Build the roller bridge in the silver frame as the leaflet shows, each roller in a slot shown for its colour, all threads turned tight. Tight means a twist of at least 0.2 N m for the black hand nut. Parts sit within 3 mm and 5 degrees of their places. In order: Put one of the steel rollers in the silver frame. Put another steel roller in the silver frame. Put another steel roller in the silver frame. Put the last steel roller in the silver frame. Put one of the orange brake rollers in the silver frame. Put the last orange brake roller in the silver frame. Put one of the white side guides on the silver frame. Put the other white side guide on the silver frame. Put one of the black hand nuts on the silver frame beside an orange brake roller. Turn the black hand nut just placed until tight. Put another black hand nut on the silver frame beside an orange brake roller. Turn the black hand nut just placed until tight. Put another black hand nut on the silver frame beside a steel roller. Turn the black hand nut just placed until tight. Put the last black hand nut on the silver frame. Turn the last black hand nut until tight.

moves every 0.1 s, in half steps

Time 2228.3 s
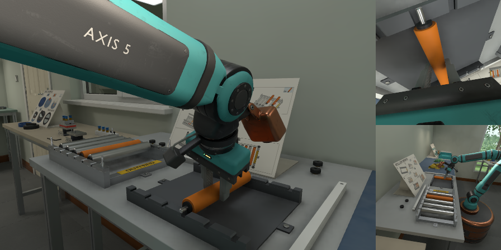C510 R512556366506589545430472565031

hold
hold
hold
hold
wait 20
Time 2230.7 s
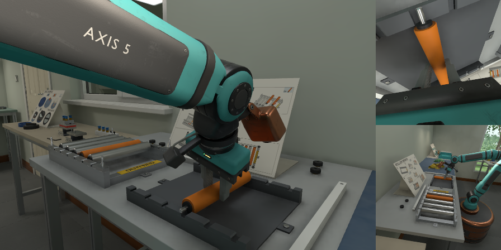C510 R512555366506589545430472565031

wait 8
R490484508
R492486506
R493488504
R495490503
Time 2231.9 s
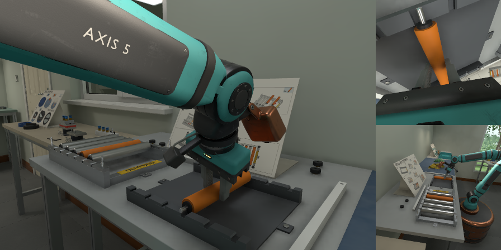C510 R512555366506589545430471565031

hold
R496492501
hold
hold
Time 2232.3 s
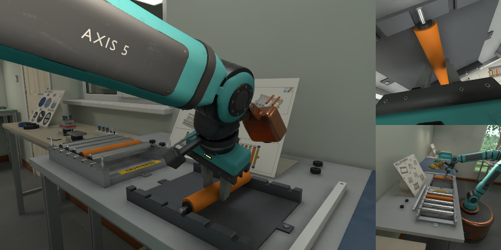C510 R512555366505589546430471565031

hold
hold
R498494501
hold
hold
R498496501
hold
hold
R498498499500500500500
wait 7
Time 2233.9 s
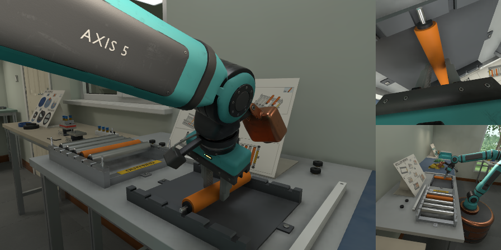C510 R512555366505589546430470565031

R498498499500500500510
R498498499500500500504
hold
R501498498
